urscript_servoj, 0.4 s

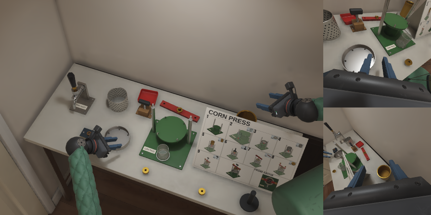R joints 94 64 -120 129 14 -39 -99, 705 -218 1136, 73 37 -57, 45 -89 0, 68. L joints 15 31 -2 81 84 -80 104, 789 401 905, 26 -78 -57, -95 -32 0, 30. Torso joints 899. Base. Camera -145 404 2482, 56 -12 -82, -23 -97 -1
servoj([1.6407, 1.1095, -2.0879, 2.2601, 0.2389, -0.6762, -1.7358]) # right
rq_move(98) # right
servoj([0.2655, 0.5406, -0.0402, 1.4071, 1.4641, -1.4024, 1.8089]) # left
rq_move(185) # left
set_torso([0.899])
set_base([0.000, 0.000, 0.0000])

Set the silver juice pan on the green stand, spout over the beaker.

servoj([0.2707, 0.5376, -0.0468, 1.3935, 1.4564, -1.3990, 1.8022]) # left
